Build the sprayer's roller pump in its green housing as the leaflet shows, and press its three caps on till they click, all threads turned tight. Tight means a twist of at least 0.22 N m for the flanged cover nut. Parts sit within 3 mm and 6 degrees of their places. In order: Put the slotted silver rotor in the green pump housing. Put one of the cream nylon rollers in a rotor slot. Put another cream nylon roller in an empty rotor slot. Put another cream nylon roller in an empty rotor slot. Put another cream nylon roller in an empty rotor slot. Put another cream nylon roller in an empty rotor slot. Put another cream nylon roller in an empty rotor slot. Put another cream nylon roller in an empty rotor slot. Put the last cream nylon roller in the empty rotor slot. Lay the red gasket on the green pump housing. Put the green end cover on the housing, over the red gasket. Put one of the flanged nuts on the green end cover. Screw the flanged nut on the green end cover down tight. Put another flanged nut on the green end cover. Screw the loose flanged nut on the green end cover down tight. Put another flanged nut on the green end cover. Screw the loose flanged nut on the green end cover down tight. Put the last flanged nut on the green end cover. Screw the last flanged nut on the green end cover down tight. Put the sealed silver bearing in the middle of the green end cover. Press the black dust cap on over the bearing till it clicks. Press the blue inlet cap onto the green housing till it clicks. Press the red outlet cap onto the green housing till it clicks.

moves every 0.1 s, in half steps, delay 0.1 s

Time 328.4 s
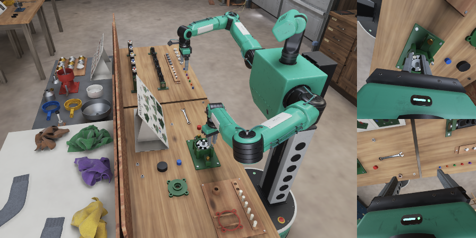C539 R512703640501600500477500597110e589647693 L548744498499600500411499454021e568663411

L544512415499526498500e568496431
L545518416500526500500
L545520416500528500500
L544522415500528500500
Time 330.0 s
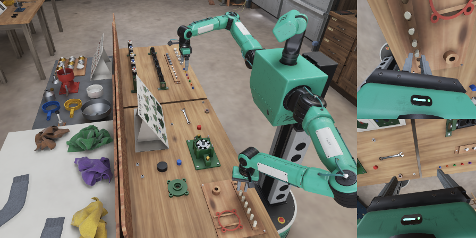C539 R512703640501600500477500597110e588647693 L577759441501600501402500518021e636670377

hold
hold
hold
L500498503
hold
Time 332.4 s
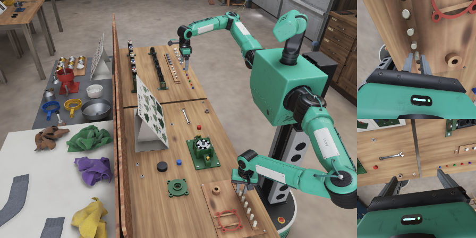C539 R512703640501600500477500597110e588647693 L577764441500600500402500518021e633671377

hold
hold
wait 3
L503482500
L499464506
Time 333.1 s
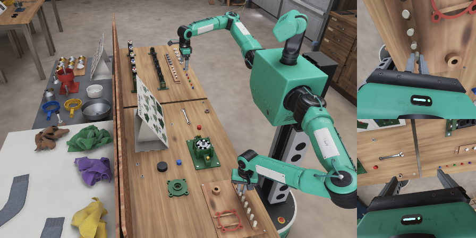C539 R512703640501600500477500597110e588647693 L577763441501600500402501518012e634670377

L486456527
L472456554
L463462572500500500500e402480516
L458466578e390480526
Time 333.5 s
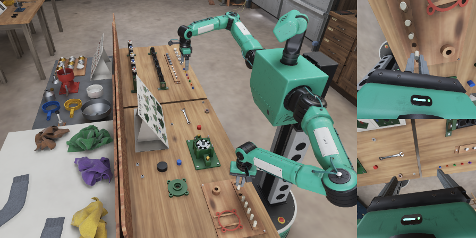C539 R512703640501600500477500597110e588647693 L572754449500600500402500518012e621667379

L458466581e387484536
L461468582e394484538
L461468582501500502500e397486548
L460468580e404482551
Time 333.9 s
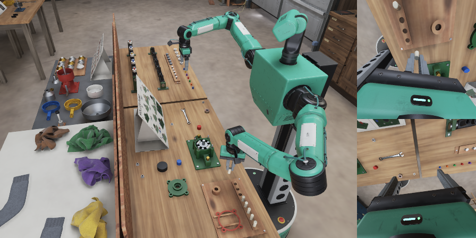C539 R512703640501600500477500597110e588647693 L562746467500600500402500518012e597663388

L460466580
L458466581
L458472581
L458474581
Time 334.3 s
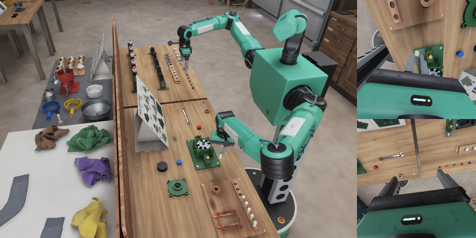C539 R512703640501600500477500597110e589647693 L553739486500600500402500518012e577660402

L458482581e429488571
L458488584
L456494585
L458502581
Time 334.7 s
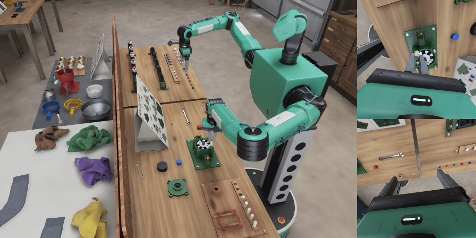C539 R512703640501600500477500597110e589647693 L543736505500600500402500518012e562659419

L465516571
L473530556
L486538530
L498534507
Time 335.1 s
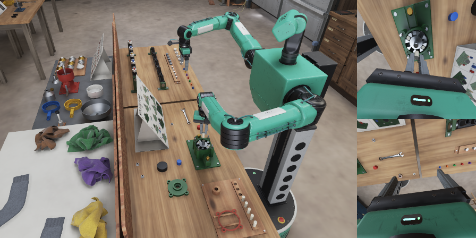C539 R512703640501600500477500597110e589647693 L535741520501600500402501518012e554664432

L503520497
Le498498504
hold
hold
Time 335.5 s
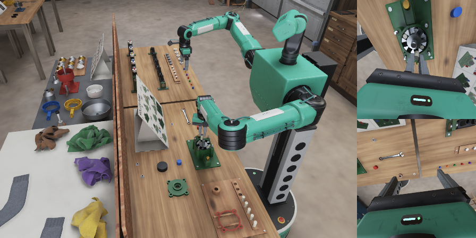C539 R512703640501600500477500597110e589647693 L535745520500600500402500518012e554664432

hold
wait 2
L503498497
hold
L503498497
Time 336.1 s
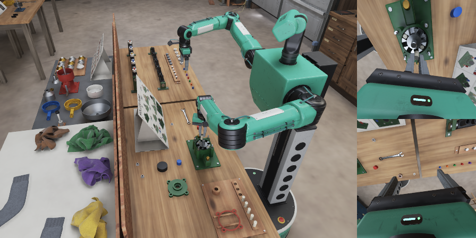C539 R512703640501600500477500597110e589647693 L535745520500600500402500518012e554664432

hold
hold
L503498497
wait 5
L502508499499500498500
L503516500499500496500
L503522500499500496500
